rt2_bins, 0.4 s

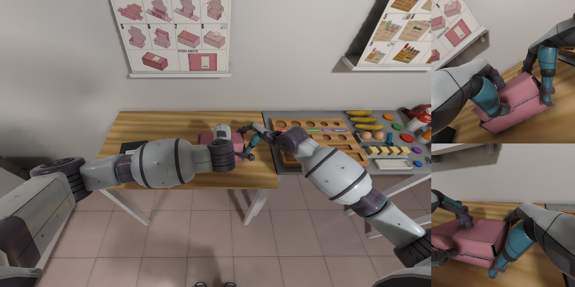R 648 -126 65, -1 62 -79, 100 1 -1, 119, tips 22 -19 150, 31 130 153, 6 129 156. L 606 -29 110, 31 2 -95, -95 -5 -31, 49, tips 21 -25 153, 30 -93 155, 6 -95 155. Base. Head 0 52. Camera 132 0 719, 62 0 -79, 0 -100 0

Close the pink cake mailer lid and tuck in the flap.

0 129 115 142 128 128 128 0 128 123 125 128 133 125 128 133 125 106 126 107 130 88 127 148 128 132 129 128 125 128 128 127 128 128 128 128 128 128
